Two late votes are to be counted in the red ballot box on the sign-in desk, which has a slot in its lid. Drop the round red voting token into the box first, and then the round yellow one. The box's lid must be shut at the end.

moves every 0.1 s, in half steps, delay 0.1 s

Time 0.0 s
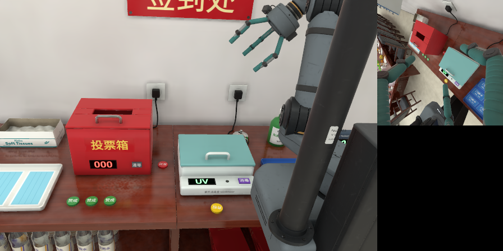C531 R547574500432573497520522595128e585522445

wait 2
R503500501
B500500502
R505500502500502500500 B500500503
R505500502 B500500503
R508500503 B500500504
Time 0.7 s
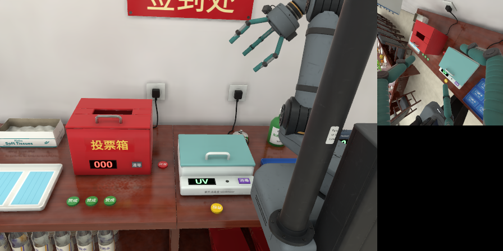C531 R547574501432573498520522595128e585522445

R509500505500502500500 B500500505
R511500504 B500500505
R512500503500502500500 B500500506
R513500505500504500500 B500500507
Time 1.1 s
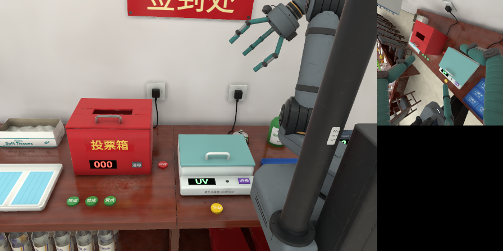C531 R547574501432573497520522595128e585522445

R514500507 B500500508
R516500506500504500500 B500500508
R517500507500504500500 B500500509
R519500507500504500500 B500500510
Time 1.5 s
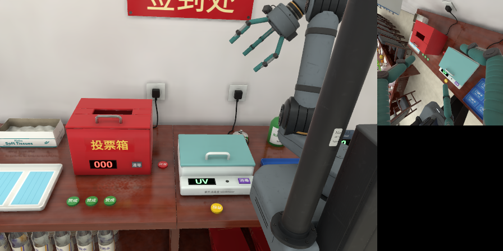C531 R548574501432573498521522595128e585522445

R520500508500504500500 B500500511
R521500508500504500500 B500500511
R522500509500506500500 B500500512
R524500508500506500500 B500500512
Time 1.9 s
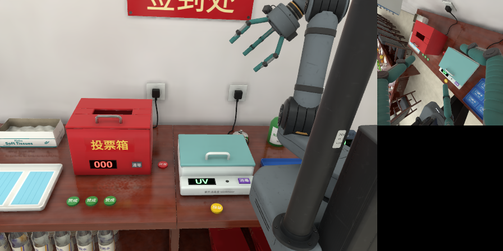C531 R548574501432573497520522595128e584522445

R526500508500506500500 B500500513
R527500509500506500500 B500500514
R527500509500506500500 B500500515
R528500511500506500500 B500500515
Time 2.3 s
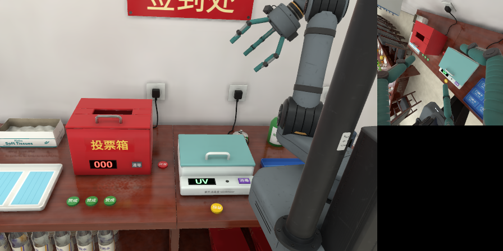C531 R548574501432573498521522595128e584522445

R530500512500506500500 B500500516
R532500511500506500500 B500500516
R532500511500506500500 B500500517
R532500511500508500500 B500500518
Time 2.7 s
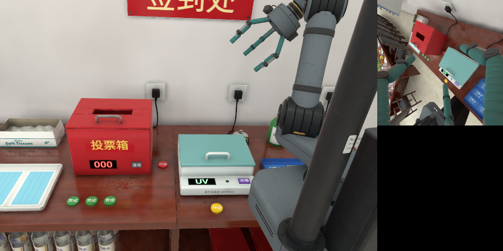C531 R548574501431573498521522595128e584522446

R535500512500508500500 B500500518
R536500511500508500500 B500500518
R537502513500508500500 B500500519
R537502513500508500500 B500500520
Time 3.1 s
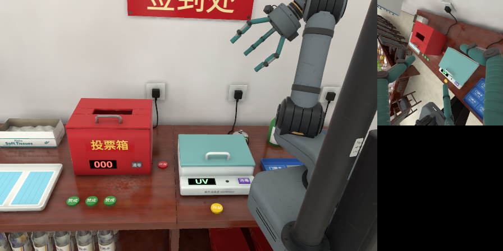C531 R548574501431573498521522595128e583523446

R536500514500508500500 B500500520
R537498513500508500500 B500500520
R540500514500508500500 B500500521
R543500515500510500500 B500500522
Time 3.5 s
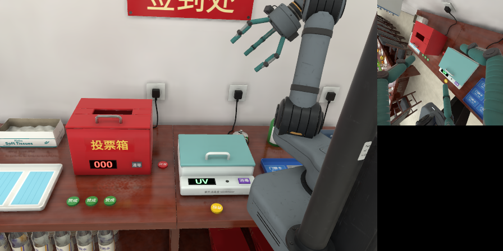C531 R548574501431573498521523595128e583523446

R541500516499510498500 B500500522
R542500513501510497500 B500500522
R542500513500508500500 B500500523
R544500514500508500500 B500500523
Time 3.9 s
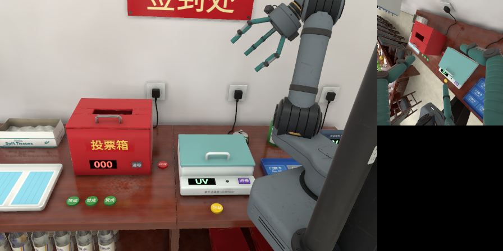C531 R549574501432573498522522595128e582523446

R544500517500510500500 B500500523
R544500517500510500500 B500500523
R544500514500510500500 B500500524
R545500516500510500500 B500500524
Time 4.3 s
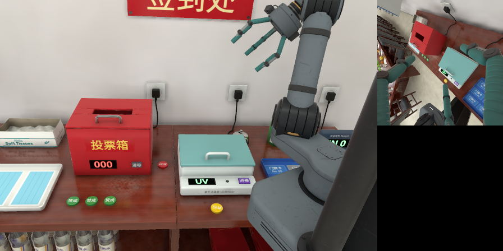C531 R549574501432573498522522595128e582524446

R545500516500510500500 B500500524
R547500515500510500500 B500500525
R547500515500510500500 B500500525
R548500517500510500500 B500500525
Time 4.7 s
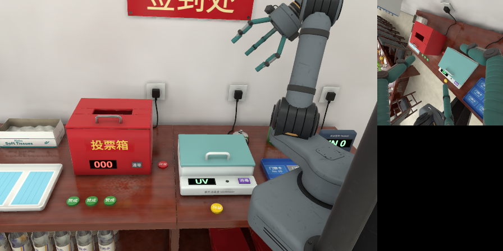C531 R549574501432573498522523595128e582524447

R548502517500510500500 B500500525
R548502517500510500500 B500500525
R547500515500512500500 B500500525
R547500515500512500500 B500500525
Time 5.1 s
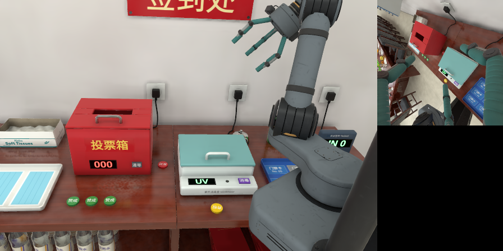C531 R550574501432573498522523595128e581525447

R547500515500510500500 B500500525
R548500517500510500500 B500500525
R548500517500510500500 B500500526
R548500517502510499500 B500500526
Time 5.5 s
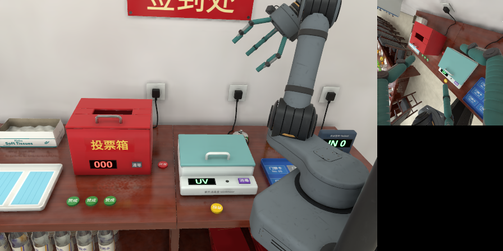C531 R550574502431573499522523595128e581525447

R547500515502510499500 B500500525
R547500515500510500500 B500500525
R550500516500510500500 B500500525
R548500517500510500500 B500500525
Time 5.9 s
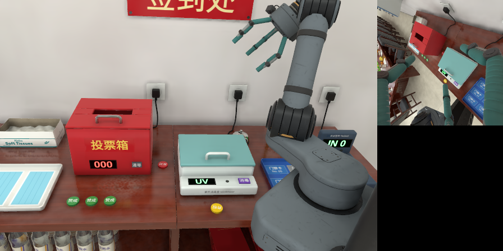C531 R550574502432573499522522595128e581526447

R547500515500512500500 B500500525
R547500515500512500500 B500500525
R545500516500510500500 B500500525
R545500516500510500500 B500500524
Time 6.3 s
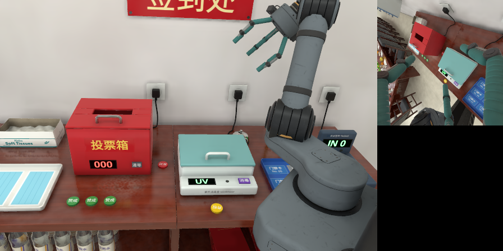C531 R550574502431573500523522595128e581527447

R545500516500510500500 B500500524
R544500514500510500500 B500500524
R544500514500508500500 B500500523
R544500514500508500500 B500500523
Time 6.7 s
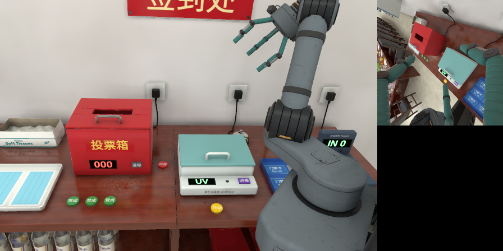C531 R551574502431573499523522595128e581527448

R544500514500510500500 B500500523
R542500513499510498500 B500500523
R542500513499510498500 B500500522
R540502514500508500500 B500500522
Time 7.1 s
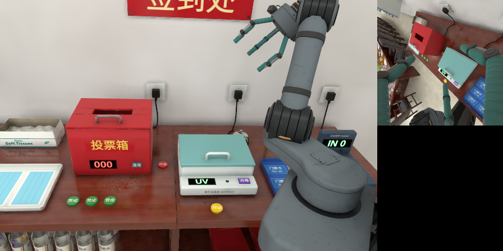C531 R551574502432573499523522595128e581528448

R540500514501508502500 B500500521
R540500514500510500500 B500500521
R539500512500510500500 B500500520
R537500513500508500500 B500500520
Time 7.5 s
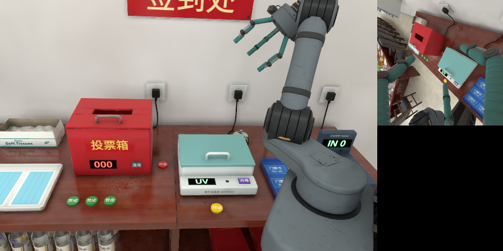C531 R551574502432573499523522595128e581529448

R537500513500508500500 B500500520
R537500513500508500500 B500500519
R534500510500508500500 B500500518
R534500510500506500500 B500500518
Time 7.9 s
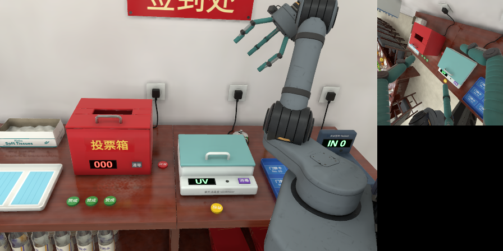C531 R551574502432573500523523595128e581529448

R534500510500506500500 B500500518
R532500511500508500500 B500500517
R531500509500508500500 B500500516
R529500510502506499500 B500500516
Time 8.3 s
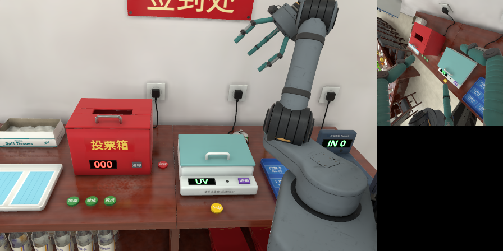C531 R552574502431573499523523595128e581530448

R529500510500506500500 B500500515
R527502509500506500500 B500500514
R526502508500506500500 B500500514
R526500508500506500500e512508506 B500500514
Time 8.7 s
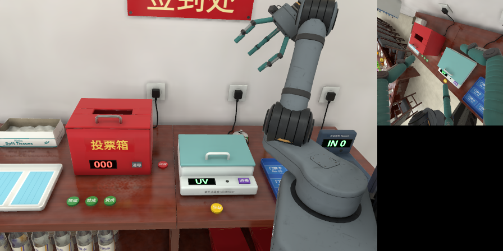C531 R552574502432573500524522595128e581530448

R524500508 B500500513
R520500508500504500500 B500500511
R521500508500506500500 B500500511
R520498506 B500500510
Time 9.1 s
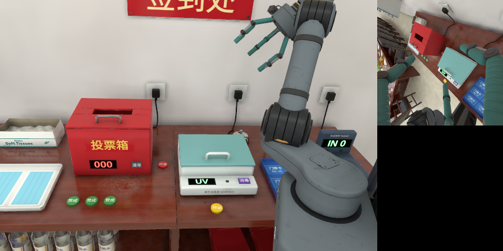C531 R552575502432573500523522595128e581532449

R518500505500504500500 B500500510
R516500506 B500500509
R516500506500504500500 B500500508
R516500506 B500500508
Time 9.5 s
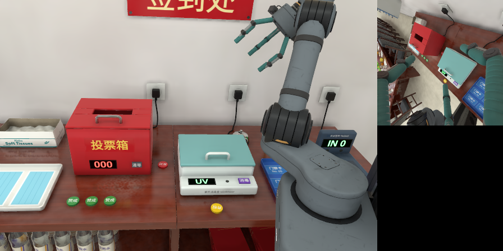C531 R552574502431573500523522595128e581532449

R513500505500502500500 B500500507
R511500504500502500500 B500500506
R508500503500504500500 B500500505
R508500503 B500500505
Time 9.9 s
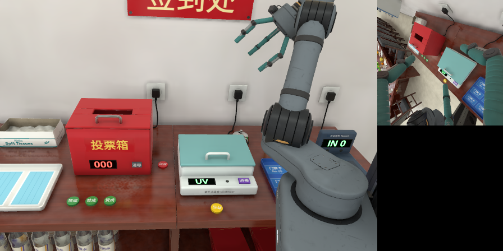C531 R552574502432573500523522595128e581532449

R507500501 B500500504
R506500504 B500500503
R504500503
R503500501500502500500 B500500501
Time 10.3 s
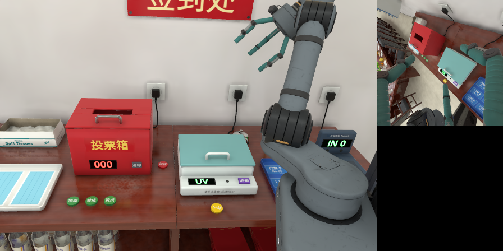C531 R552574502432573500523522595128e581532449

hold
hold
hold
R479510503498504496489
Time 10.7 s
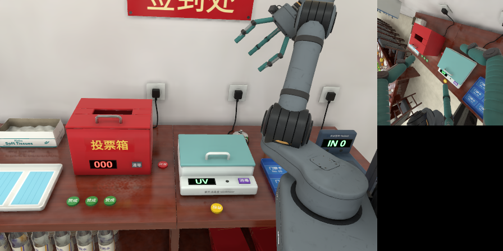C531 R552574502431573500524522595128e581532449

R455522504496510491478
R431536504493514486500
R419548508491518482471
R419558508491522480500
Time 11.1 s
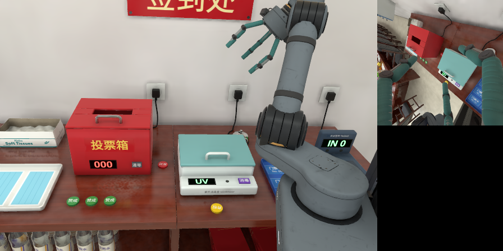C531 R543579503436577502531524592116e573533447

R421562502491524477476
R426564493491524477500
R430566487491526477483
R435570485491526476500
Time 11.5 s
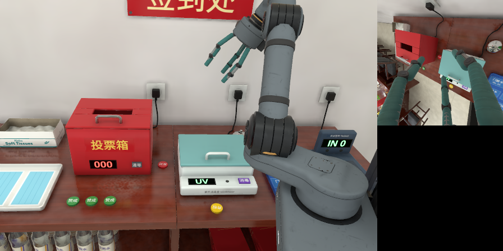C531 R524594503451587505552524582083e553535440

R437570479491524476481
R439570474491524476500
R443572469489526477484
R446574466490526478500
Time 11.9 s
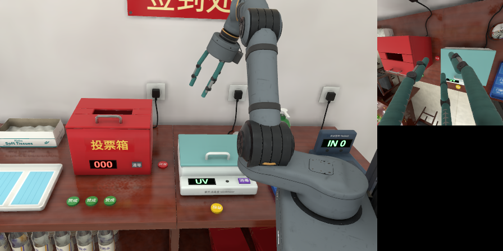C531 R511610498468595506570519569060e539538435

R448576465491524477500
R448576461491522477500
R449576458491522480500
R455578457491520482500
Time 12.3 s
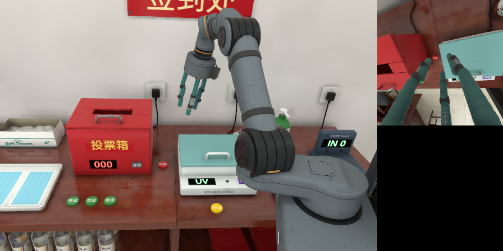C531 R499626490485599503583511554051e526545432

R459576455493516486500
R463570460496510491500
R471558467
R482544480
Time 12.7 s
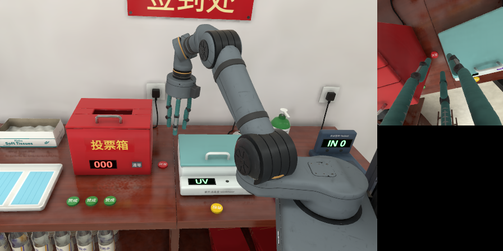C531 R491641482494600499589506545051e519550431

R489530487e493518490
R495516494e497514493
R499504498
hold
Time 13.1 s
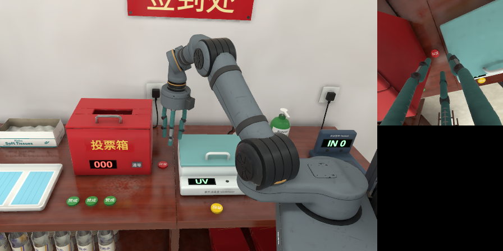C531 R488648478494600499589505545051e517554429

hold
R496514500
R488528497
R480542496
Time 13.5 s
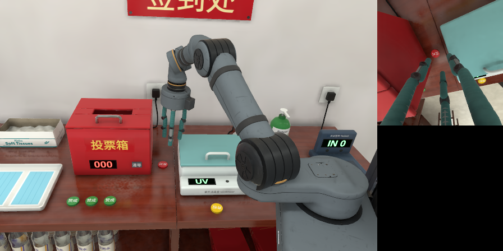C531 R488649478494600499589506545051e517555429

R479548499
R481552498
R484550499
R487548500
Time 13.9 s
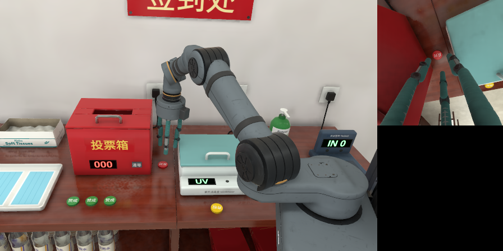C531 R484660478494600499589505545051e513563431

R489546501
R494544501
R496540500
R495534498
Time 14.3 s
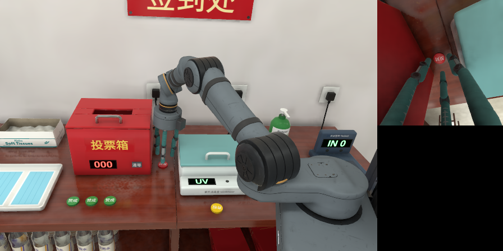C531 R482669478494600499589505545051e511568433

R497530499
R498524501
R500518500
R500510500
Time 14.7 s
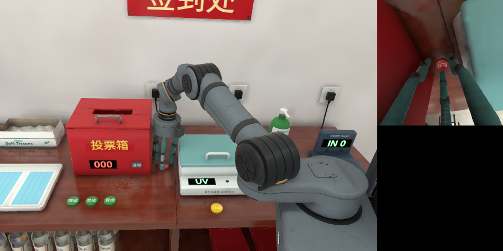C531 R481677478494600499589506545051e510573434

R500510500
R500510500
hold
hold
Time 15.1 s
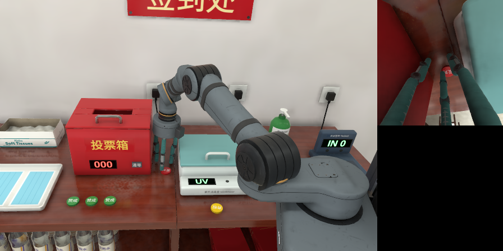C531 R481677478494600499589506545051e510574434

R502496499502498499500
R501484497502494499500
R504478494502484499500
R506482488504472498500
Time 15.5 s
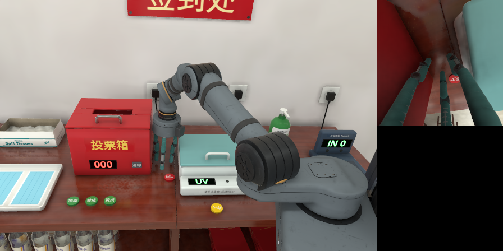C531 R481675477494600499588506548051e510572434

R507490486504466498500
R506494484502466499500
R507498483501466497500
R507500483501466497500
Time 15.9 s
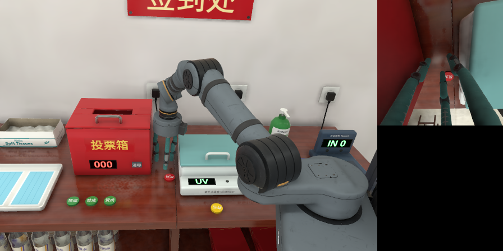C531 R483673474495600500573504568051e511568431

R507502481501466497500
R507502483501468497500
R507502486502472499500
R505502487500480500500
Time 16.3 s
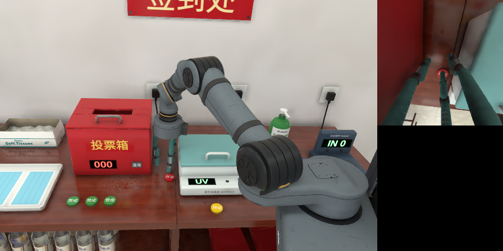C531 R484673470497600500552502585051e511566428

R503500492500488500500
hold
hold
R503500488500500496500
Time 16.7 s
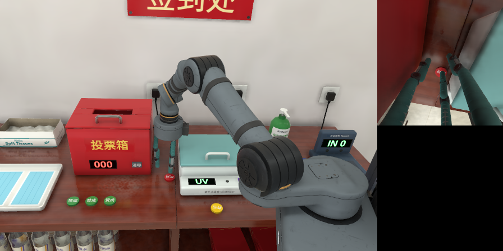C531 R485673469497600500547501588051e511565427

R508498474499498494500
R510500464501498493500
R511502464501496493500
R509510467501496493500
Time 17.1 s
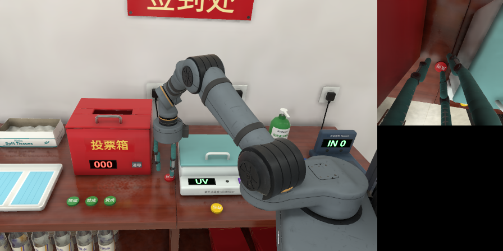C531 R487673462502600500545499589051e510563423

R507516477499498494500
R505518487
R502518495
R501514497
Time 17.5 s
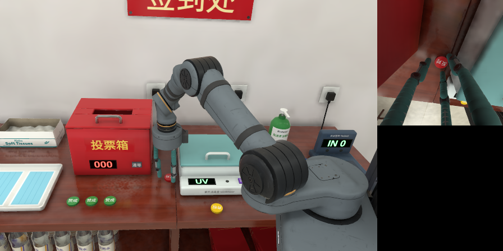C531 R488676459504600500544498590051e509564421

R500510500
hold
hold
R500504500500500500479
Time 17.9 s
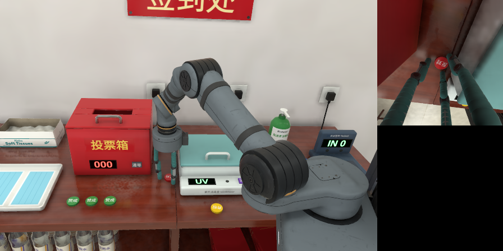C531 R488678459504600500544498590051e509565421

hold
R500506500
R503506501
hold
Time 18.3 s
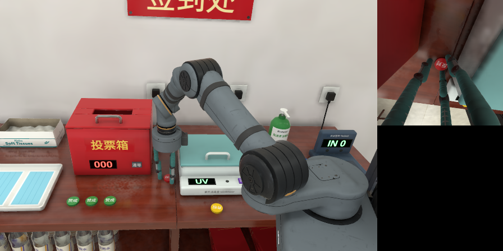C531 R487678459503600500544498590041e509565421

R505504502
R504494500
R504482500
R501460497
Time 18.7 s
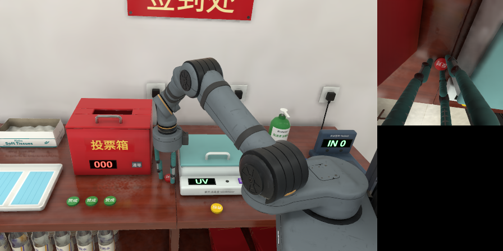C531 R488676459504600500545498590041e509564421

R498444496
R499444494
R499456494
R500478496
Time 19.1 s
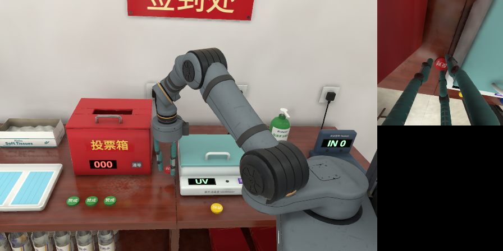C531 R488666458504600501545498590041e510558418

R499494498
hold
hold
R499478498
